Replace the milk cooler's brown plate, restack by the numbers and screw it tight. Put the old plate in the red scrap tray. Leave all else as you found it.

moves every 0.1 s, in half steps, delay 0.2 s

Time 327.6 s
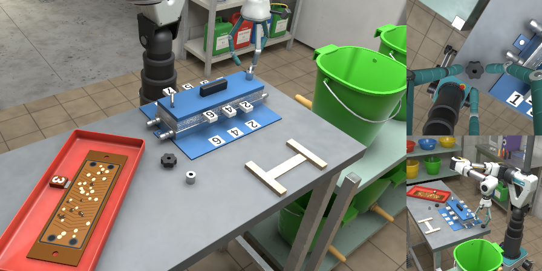C540 R544637501500600500424500435042t500473699i524514699m476513699e477558440

R499532503t500510500i490494500m509495500
R499516503t500500499i498499499m502499499
Rt500506497i489494495m511493495
Rt500513494i480489491m520488491
Rt500517495i477488491m522487491
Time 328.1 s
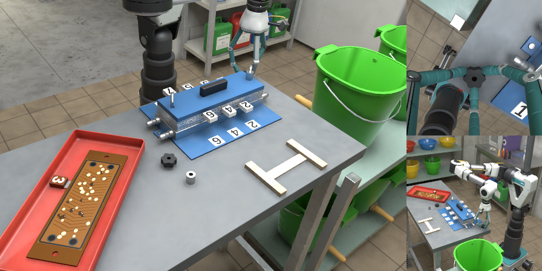C540 R544645501500600500425500434027t500480699i518510700m483510700e478563439

Rt500516495
hold
hold
R501480502
R501458502
R501434502e488460502
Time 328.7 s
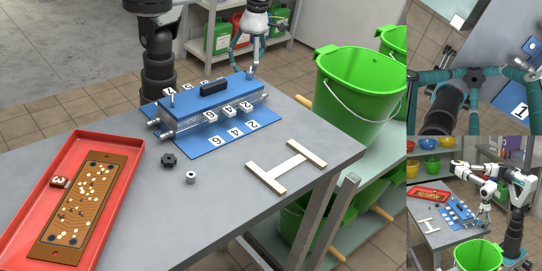C540 R544645501500600500425500434025t500481698i517510698m484509698e478563439

R499422504e486454502
R500416500e482450502
R500414492
R497416478500504500500
R498418461500508500500
